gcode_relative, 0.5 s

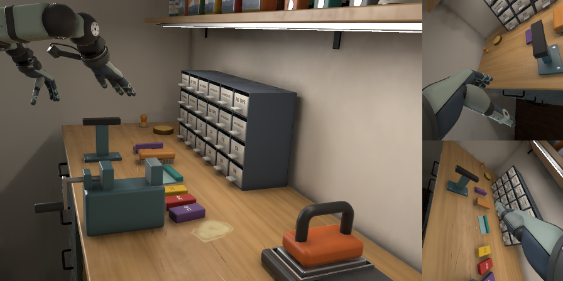R 383 -412 248, 0 0 -100, 100 0 0, 26, tips 50 85 64, 22 118 85, 4 129 86, -15 121 83. L 561 -34 190, 0 0 -100, -100 0 0, 81, tips 13 10 103, 18 -89 104, 3 -89 105, -11 -90 102. Camera -432 -1036 431, 89 37 -26, 39 -92 5

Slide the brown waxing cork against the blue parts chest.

T1 G91 G1 X-0.1 Y-0.2 Z35.4 A0.0 B0.0 C0.0 S25.0
T1 M100 (thumb) -1.6 1.4 -1.2
T1 M100 (middle) -0.1 -0.2 -1.3
T2 G91 G1 X0.6 Y-0.2 Z34.9
